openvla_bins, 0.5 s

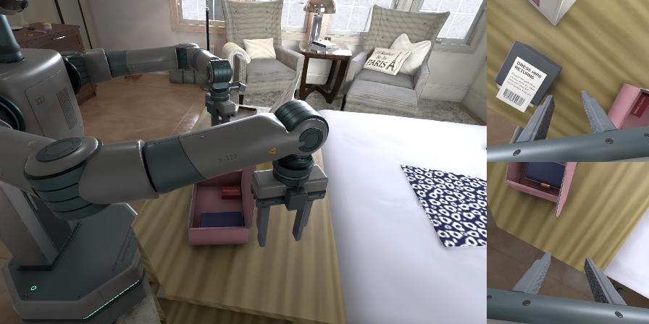R 76 156 573, -4 81 59, 97 -10 20, 68. L -87 -84 1028, -4 81 59, 59 49 -64, 55. Base. Camera 641, 4 -81 -59

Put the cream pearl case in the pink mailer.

128 128 128 128 128 128 135 135 74 202 129 94 103 110 128 128 128
